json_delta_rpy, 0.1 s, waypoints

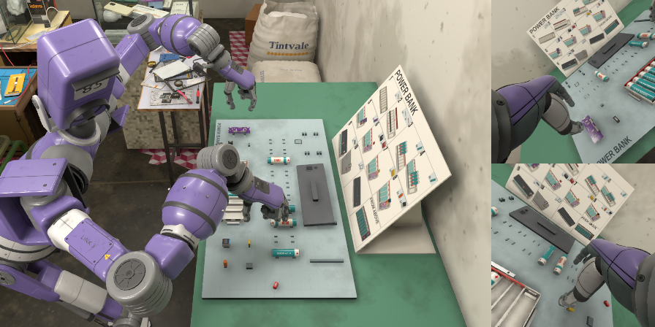R 548 -138 69, 0 0 -100, 100 1 0, 50, tips 15 2 125, 15 91 126, 6 44 75, -10 40 67. L 486 252 111, 0 0 -100, -98 18 0, 23, tips 15 -20 125, 15 -73 126, 6 -44 74, -10 -40 67. Base. Camera 509 -857 911, -1 73 -68, 100 0 -1

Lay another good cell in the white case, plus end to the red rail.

{"right": {"position": {"x": 25.2, "y": -40.3, "z": -0.4}, "rotation": {"roll": 0.0, "pitch": 0.2, "yaw": -0.6}, "thumb": {"thumb_x": 0.0, "thumb_y": 0.1, "thumb_z": 0.0}, "index": {"index_x": 0.0, "index_y": 0.2, "index_z": 0.0}, "middle": {"middle_x": 0.0, "middle_y": 0.8, "middle_z": -0.4}, "ring": {"ring_x": 0.0, "ring_y": 0.0, "ring_z": 0.1}}, "left": {"position": {"x": 1.0, "y": -0.1, "z": 0.0}, "rotation": {"roll": 0.2, "pitch": 0.2, "yaw": -0.4}, "thumb": {"thumb_x": -0.2, "thumb_y": -0.1, "thumb_z": 0.0}, "index": {"index_x": -0.4, "index_y": 0.2, "index_z": -0.5}, "middle": {"middle_x": -0.5, "middle_y": -0.4, "middle_z": 0.1}, "ring": {"ring_x": 0.3, "ring_y": 0.0, "ring_z": -0.3}}, "base": {"forward": -0.3, "left": -0.6, "turn_left": 0.0}}
